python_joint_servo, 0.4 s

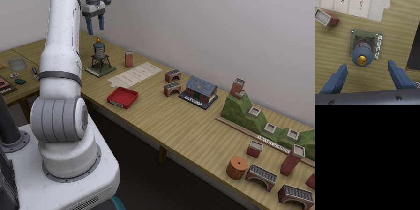R joints -62 43 62 0 76 120, 373 586 1032, 0 -2 -100, -85 -53 1, 75. Torso joints 482. Base. Camera 24 -453 1430, 46 63 -63, 83 -55 6
arm.servo_j([-1.083, 0.755, 1.085, -0.006, 1.321, 2.102])
arm.gripper.move(0.075)
torso.move(0.482)
base.move(0.000, 0.000, 0.000)

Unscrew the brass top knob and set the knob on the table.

arm.servo_j([-1.082, 0.769, 1.076, -0.007, 1.312, 2.102])
arm.gripper.move(0.038)
